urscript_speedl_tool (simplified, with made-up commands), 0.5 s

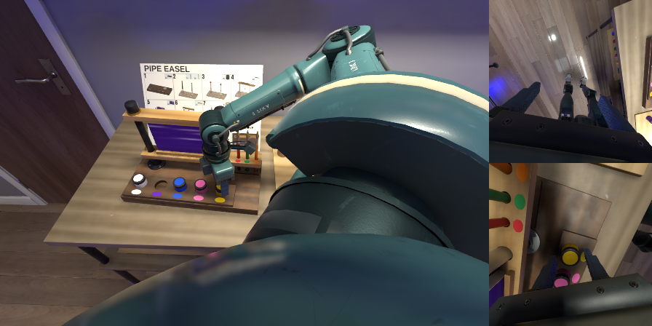R -67 515 378, 0 100 -1, 40 -1 -92, 50. L -388 256 -33, 0 100 0, 56 0 83, 110. Base. Head -56 48. Camera 593, 0 75 67, 100 0 0

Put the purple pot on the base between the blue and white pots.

right: speedl(in_tool([0.183, 0.110, -0.042, -0.01, -0.01, 0.43]), a=5)
right: rq_move(138)
left: speedl(in_tool([0.000, 0.000, 0.000, 0.00, 0.00, 0.00]), a=5)
left: rq_move(0)
set_base([0.000, 0.000, 0.000])
set_head([0.00, 0.00])
